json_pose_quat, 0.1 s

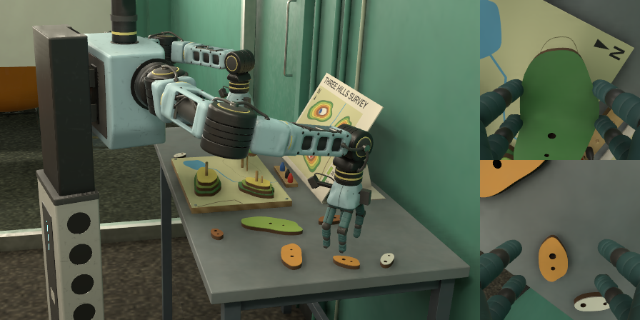R 378 -497 879, -1 1 -100, 85 52 0, 66, tips 19 -41 131, 19 41 131, -19 41 131, -19 -41 131. L 431 111 931, 0 0 -100, 98 18 0, 57, tips 19 34 130, 19 -38 131, -19 -44 131, -19 41 131. Base. Camera -439 -1538 1521, 44 83 -34, 89 -46 3
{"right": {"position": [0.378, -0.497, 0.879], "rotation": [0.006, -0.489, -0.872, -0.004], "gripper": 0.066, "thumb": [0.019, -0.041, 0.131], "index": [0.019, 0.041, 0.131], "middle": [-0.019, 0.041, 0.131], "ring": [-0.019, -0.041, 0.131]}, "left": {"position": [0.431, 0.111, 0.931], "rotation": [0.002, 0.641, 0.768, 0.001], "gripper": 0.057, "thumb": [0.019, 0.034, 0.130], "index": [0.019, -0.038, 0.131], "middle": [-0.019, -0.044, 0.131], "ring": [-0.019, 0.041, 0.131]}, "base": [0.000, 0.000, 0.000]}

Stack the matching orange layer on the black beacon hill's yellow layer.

{"right": {"position": [0.380, -0.519, 0.876], "rotation": [-0.001, -0.473, -0.881, 0.000], "thumb": [0.019, -0.042, 0.131]}, "left": {"gripper": 0.042, "thumb": [0.019, 0.007, 0.122], "index": [0.019, 0.006, 0.116], "middle": [-0.019, 0.004, 0.117], "ring": [-0.019, -0.004, 0.117]}}
